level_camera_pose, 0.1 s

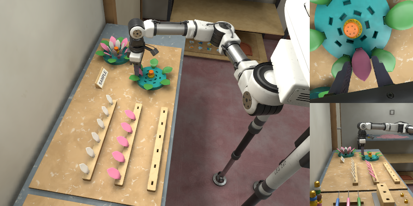R -49 788 858, 1 100 0, -16 0 -99, 40. Base. Camera 1652, 3 77 64, 100 -4 0
R488697465501600500484500401040 B500500500

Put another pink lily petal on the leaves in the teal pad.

R488695465501600500484500401048
